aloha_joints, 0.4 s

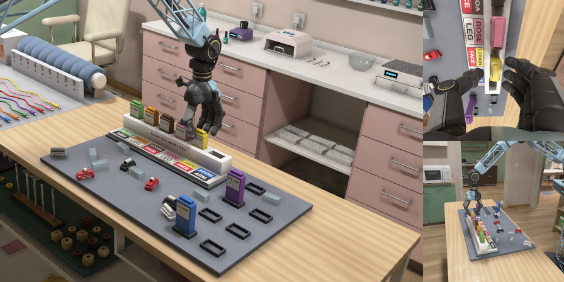R joints -5 57 14 79 -16 43 2, 845 198 991, 5 2 -100, 92 38 5, 42, tips 0 -33 175, 30 32 178, 0 32 178, -30 32 177. Torso joints 679. Camera 172 -1129 1692, 43 79 -44, 89 -44 8
[-0.095, 0.991, 0.244, 1.378, -0.286, 0.754, 0.039, 0.28, 0.000, -0.033, 0.175, 0.030, 0.032, 0.178, 0.000, 0.032, 0.178, -0.030, 0.032, 0.177, 0.679]

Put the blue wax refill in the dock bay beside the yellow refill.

[0.006, 0.849, 0.259, 1.558, -0.272, 0.725, -0.028, 0.39, 0.000, -0.042, 0.175, 0.030, 0.040, 0.178, 0.000, 0.041, 0.178, -0.030, 0.040, 0.177, 0.679]
